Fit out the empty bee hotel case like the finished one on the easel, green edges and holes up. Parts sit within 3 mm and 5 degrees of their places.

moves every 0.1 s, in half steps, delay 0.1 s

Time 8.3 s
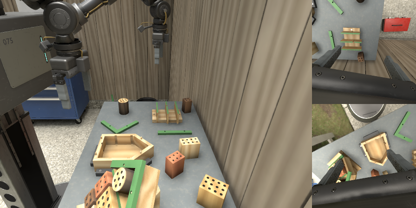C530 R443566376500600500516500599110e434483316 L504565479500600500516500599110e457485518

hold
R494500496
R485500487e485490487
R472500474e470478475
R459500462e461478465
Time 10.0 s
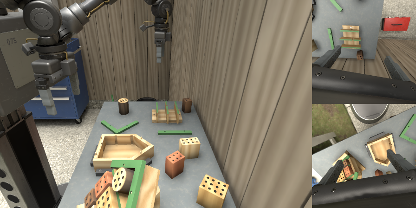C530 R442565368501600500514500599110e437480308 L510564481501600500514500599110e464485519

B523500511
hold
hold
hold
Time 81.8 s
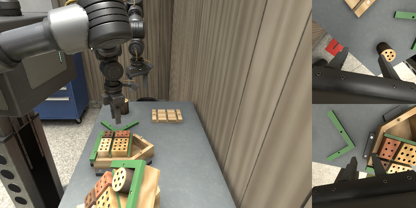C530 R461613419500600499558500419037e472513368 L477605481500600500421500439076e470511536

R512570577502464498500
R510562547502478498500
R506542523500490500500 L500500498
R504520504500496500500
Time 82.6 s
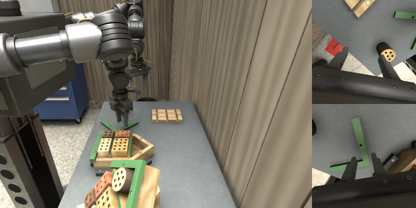C530 R463626430500600500572500431037e471523380 L477606481500600500421500439076e470511536

R498544498e506552497
R498546498e506558495
R500532500e507548493
R500520500e504534494
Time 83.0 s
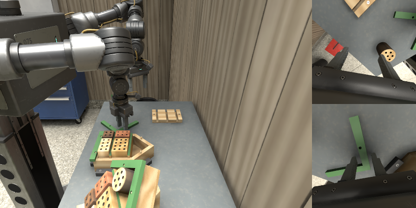C530 R463633430500600500572500431037e472532379 L477606481500600500421500439076e470511536

R498514500500500498464e502528496
R500508500
hold
hold
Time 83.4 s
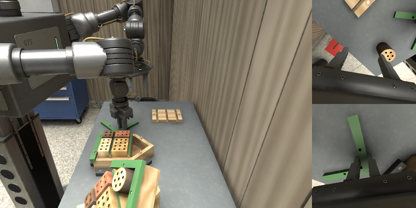C530 R463635430500600500572500431018e472536378 L477606481500600500421500439076e470512536

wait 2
R500480498500498500500
R505458492500492500500
R516426477500474500500
R531408460500450502500
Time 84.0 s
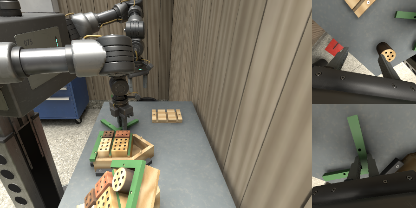C530 R463631430501600500573499432017e472533377 L477606481500600500421500439076e470512536

R549406440500424502500
R558420429500408502500
R565436419500398500500
R567448419500396500500
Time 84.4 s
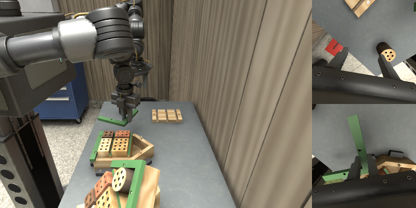C530 R471614420500600500596500471017e473517365 L477606481500600500421500439076e470512536

R567460419500396500500e487440437
R565474421500398500500e487450445
R560508427498404500500e496482457
R552540436498416500500e505514468
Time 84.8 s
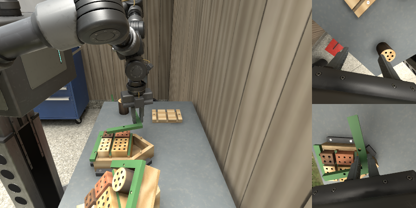C530 R485606404500600500592500539017e471505352 L477606481500600500421500439076e470511536

R536556459500446500500e509532485
R518552481500474500500
R502532496
R498512502
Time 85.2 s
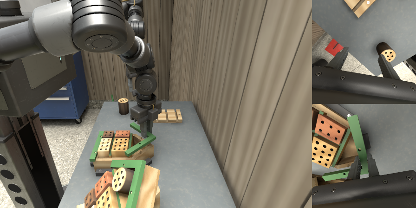C530 R492616395499600500569500573017e473510348 L478606481500600500421500439076e470511536

hold
hold
hold
R500502500502500498500
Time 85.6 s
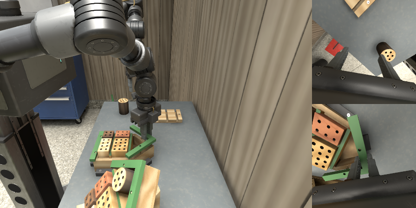C530 R492616395500600500568500573017e473511348 L477606481500600500421500439076e470511536

R500506500
R500512500502498500500
R500518498
R500522500
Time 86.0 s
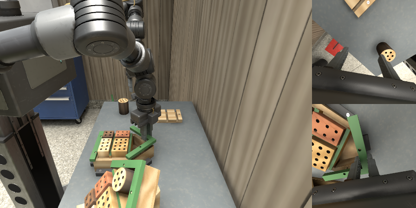C530 R492618395500600501568499573017e473511348 L477606481500600500421500439076e470511536

R498522500
R500514500
R500504500
hold
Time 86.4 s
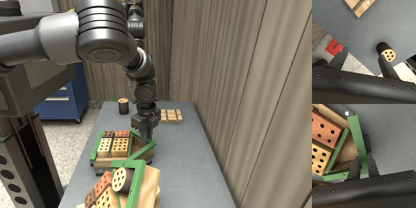C530 R492622395500600501568499573018e474514348 L477606481500600500421500439076e470511536

hold
R500500500502500500511 L489506493501486508500
L475514486503470516500
L454516476508448527500e527506460
